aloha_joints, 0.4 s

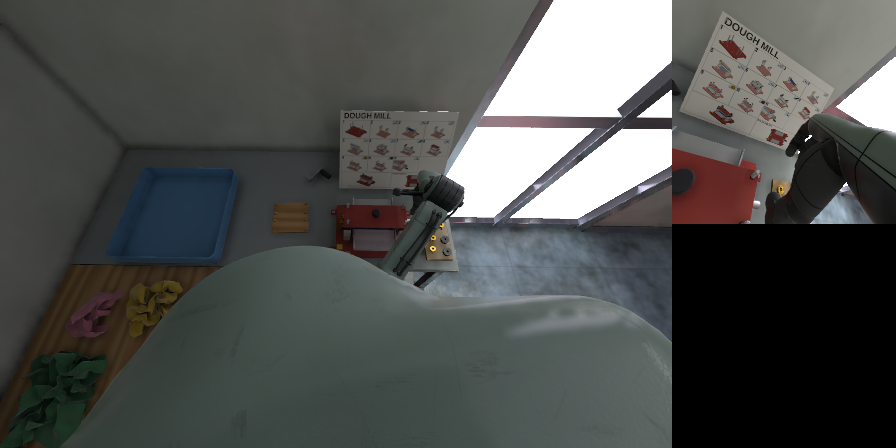R joints 57 12 110 12 -85 -15, 426 -422 981, 2 1 -100, 78 -63 1, 39, tips 20 15 143, 21 93 138, 8 53 89, -13 48 80. Torso joints 739. Base. Camera 89 -22 1699, 43 -15 -89, -34 -94 0
[1.000, 0.202, 1.918, 0.212, -1.491, -0.265, 0.34, 0.020, 0.015, 0.143, 0.021, 0.093, 0.138, 0.008, 0.053, 0.089, -0.013, 0.048, 0.080, 0.739, 0.000, 0.000, 0.000]

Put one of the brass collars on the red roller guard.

[1.042, 0.251, 1.600, 0.090, -1.177, -0.128, 0.17, 0.022, 0.030, 0.129, 0.023, 0.084, 0.131, 0.008, 0.052, 0.090, -0.013, 0.048, 0.080, 0.739, 0.000, 0.000, 0.000]
